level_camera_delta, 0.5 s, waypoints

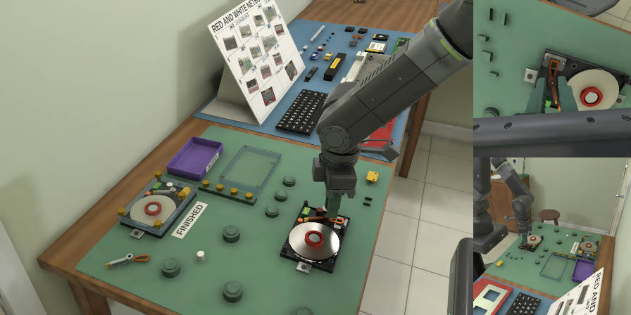R 179 572 607, 0 100 0, -4 0 -100, 17. Base. Camera 616, -1 59 81, 100 2 0

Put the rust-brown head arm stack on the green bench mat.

R499518500500501500500 B500500500
